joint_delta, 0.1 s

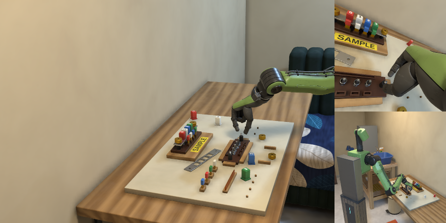R joints -7 34 111 -84 66, 423 -395 894, 3 0 -100, 57 -82 2, 11, tips 15 29 124, 15 65 126, 6 44 74, -10 40 66. Torso joints 793. Base. Camera 855 983 1491, -11 -93 -34, -99 14 -5

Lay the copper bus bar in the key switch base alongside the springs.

R502512533471504499t500501500i500500500m500500500r500500500 B500500500
